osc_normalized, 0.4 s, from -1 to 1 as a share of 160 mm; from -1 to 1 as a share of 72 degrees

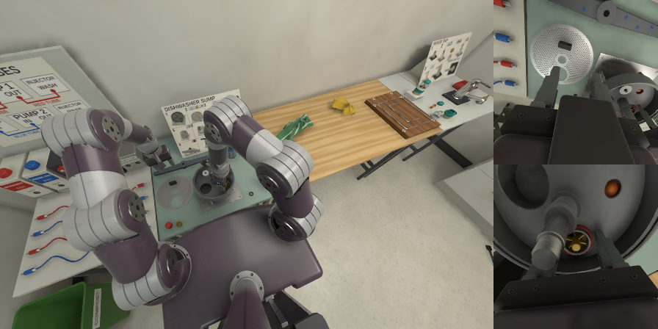R 356 -40 936, 0 1 -100, 81 -59 0, 60. L 491 190 1019, -1 0 -100, 10 -100 0, 50. Base. Camera 6 -23 1689, 47 -18 -86, -36 -93 0

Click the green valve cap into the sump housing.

[0.002, -0.002, 0.063, 0.003, -0.001, 0.001, -0.33, 0.000, 0.000, 0.000, 0.000, 0.000, 0.000, -0.07, 0.000, 0.000, 0.000]
